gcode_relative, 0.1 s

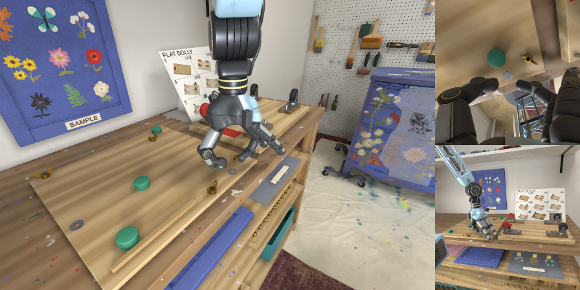R 528 -82 37, 0 0 -100, -60 -80 0, 32, tips 0 -29 158, 30 119 162, 0 26 160, -30 125 157. Base. Camera 357 304 321, 42 -77 -48, -89 -46 -4

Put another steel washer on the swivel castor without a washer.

G91 G1 X0.7 Y0.9 Z-3.9 A0.0 B0.0 C0.0 S32.5
